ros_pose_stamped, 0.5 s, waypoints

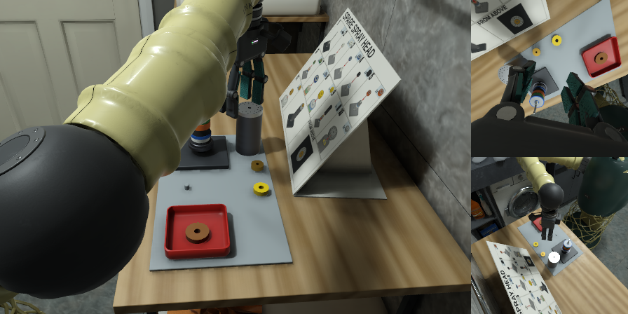R 717 154 194, 0 2 -100, -72 -69 -1, 59. Camera 644 -502 540, 8 80 -59, 100 -9 2
pose: {position: {x: 0.7169, y: 0.1539, z: 0.1936}, orientation: {x: -0.919, y: 0.393, z: 0.004, w: 0.006}}
gripper: {position: 0.0594}

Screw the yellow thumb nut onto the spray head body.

pose: {position: {x: 0.7595, y: 0.1034, z: 0.1141}, orientation: {x: -0.970, y: 0.243, z: 0.002, w: 0.006}}
